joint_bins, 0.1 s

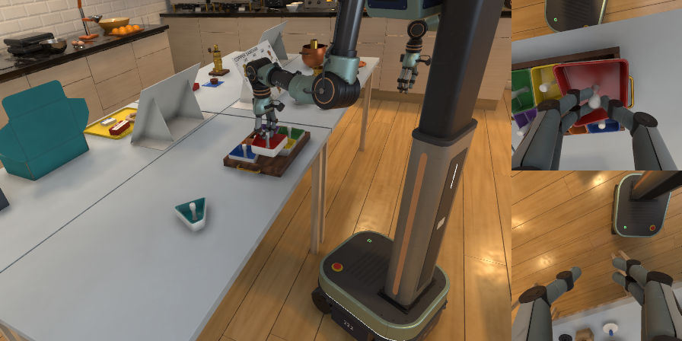R joints -46 52 127 35 -72 -64, 208 -359 172, 0 0 -100, -7 100 0, 44, tips 0 -31 145, 12 30 147, -12 30 146. L joints -8 13 103 15 -94 -75, 373 288 137, 0 -4 -100, -21 98 -4, 7, tips 0 12 145, 12 -13 146, -12 -12 146. Torso joints 890. Base. Camera -492 1007 686, 68 -51 -53, -64 -77 -7

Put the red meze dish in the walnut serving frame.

128 128 128 128 128 128 91 128 128 128 128 128 128 128 128 128 128 126 126 126 131 129 0 128 128 128 128 128 128 128 128 128 128 128 128 128
